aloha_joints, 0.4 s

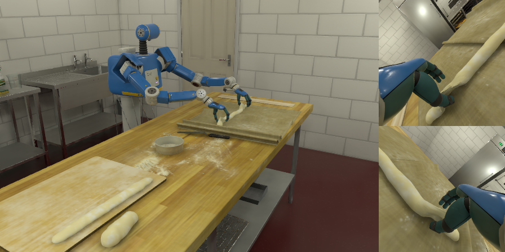R joints 56 30 -48 68 30 -49 39, 775 -95 33, 24 4 -97, 95 18 24, 50, tips 15 13 124, 21 78 125, 4 78 125. L joints 43 38 -21 65 45 -48 3, 774 301 33, 24 -4 -97, -96 17 -24, 51, tips 15 -12 124, 21 -78 126, 4 -78 125. Torso joints 649. Base. Camera 1665 -1998 739, -49 81 -34, 86 51 -1
[0.745, 0.671, -0.364, 1.143, 0.783, -0.833, 0.048, 0.53, 0.015, -0.012, 0.124, 0.021, -0.078, 0.126, 0.004, -0.078, 0.125, 0.981, 0.527, -0.834, 1.186, 0.525, -0.858, 0.680, 0.53, 0.015, 0.013, 0.124, 0.021, 0.078, 0.125, 0.004, 0.078, 0.125, 0.649, 0.000, 0.000, 0.000]

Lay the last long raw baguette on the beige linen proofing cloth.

[0.837, 0.683, -0.368, 1.246, 0.727, -1.027, 0.187, 0.50, 0.015, -0.015, 0.124, 0.021, -0.079, 0.125, 0.004, -0.078, 0.125, 1.051, 0.618, -0.798, 1.291, 0.629, -1.014, 0.675, 0.50, 0.015, 0.015, 0.124, 0.021, 0.079, 0.125, 0.004, 0.078, 0.125, 0.648, 0.000, 0.000, 0.000]
